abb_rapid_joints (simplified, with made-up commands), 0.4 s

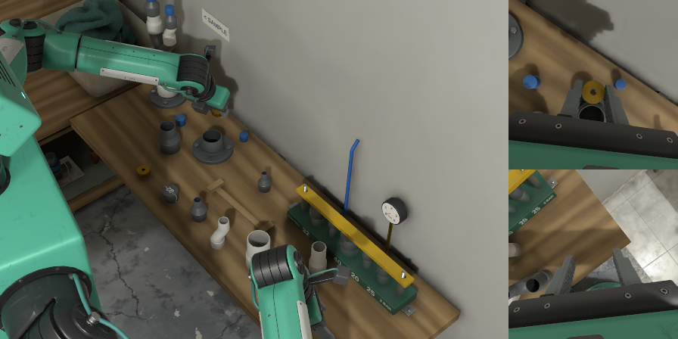R joints 43 41 -62 122 -148 99 82, 525 -188 922, 41 -12 -90, -30 -95 -1, 55. L joints 48 62 -67 91 -136 65 71, 638 496 854, 39 25 -89, 56 -83 1, 31. Torso joints 706. Base. Camera 49 -854 2190, 31 61 -73, 89 -46 -1
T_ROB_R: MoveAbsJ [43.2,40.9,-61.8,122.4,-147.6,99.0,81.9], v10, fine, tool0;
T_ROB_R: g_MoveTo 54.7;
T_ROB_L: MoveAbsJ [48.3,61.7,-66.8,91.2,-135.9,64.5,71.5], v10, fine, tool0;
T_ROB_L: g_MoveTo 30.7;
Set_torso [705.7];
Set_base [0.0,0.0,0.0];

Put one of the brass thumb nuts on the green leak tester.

T_ROB_R: g_MoveTo 55.2;
T_ROB_L: MoveAbsJ [50.3,58.9,-66.8,101.6,-137.3,70.6,69.4], v300, fine, tool0;
T_ROB_L: g_MoveTo 21.1;
Set_base [0.0,-0.1,0.0];
